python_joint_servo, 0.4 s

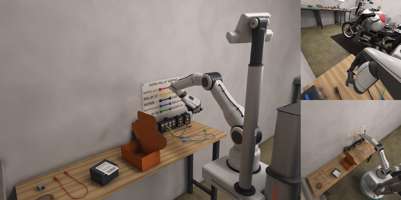R joints 5 42 69 -69 107 125, 683 -223 159, 26 -30 -92, -85 -52 -7, 0, tips 25 53 154, 26 78 156, 9 64 88, -14 62 79, -31 60 72. Torso joints 480. Base. Camera -528 894 761, 83 -48 -28, -51 -86 -5
arm.servo_j([0.092, 0.728, 1.199, -1.208, 1.868, 2.180])
arm.gripper.move(0.000)
arm.move_thumb(0.025, 0.053, 0.154)
arm.move_index(0.026, 0.078, 0.156)
arm.move_middle(0.009, 0.064, 0.088)
arm.move_ring(-0.014, 0.062, 0.079)
arm.move_little(-0.031, 0.060, 0.072)
torso.move(0.480)
base.move(0.000, 0.000, 0.000)

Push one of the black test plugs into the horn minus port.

arm.servo_j([0.079, 0.539, 1.253, -1.271, 1.753, 2.095])
arm.move_thumb(0.030, 0.080, 0.137)
arm.move_index(0.032, 0.053, 0.138)
arm.move_middle(0.009, 0.064, 0.089)
arm.move_ring(-0.014, 0.062, 0.077)
arm.move_little(-0.031, 0.059, 0.071)
